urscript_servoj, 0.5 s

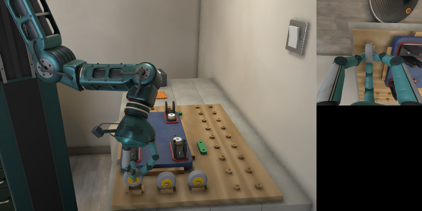R joints -37 12 82 -40 -98 -86, 406 161 884, 0 0 -100, -48 88 0, 17, tips 0 -17 151, 15 9 151, -13 7 150. Torso joints 827. Base. Camera 922 -137 1323, -75 53 -40, 59 81 -1
servoj([-0.6499, 0.2067, 1.4231, -0.6957, -1.7119, -1.4995])
rq_move(226)
set_thumb([0.000, -0.017, 0.151])
set_index([0.015, 0.009, 0.151])
set_middle([-0.013, 0.007, 0.150])
set_torso([0.827])
set_base([0.000, 0.000, 0.0000])

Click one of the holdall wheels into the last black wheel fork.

servoj([-0.7157, 0.0590, 1.8574, -0.6239, -1.5826, -2.1162])
rq_move(255)
set_thumb([0.000, 0.002, 0.140])
set_index([-0.008, -0.006, 0.135])
set_middle([0.004, -0.003, 0.140])
set_base([0.000, 0.000, 0.0005])
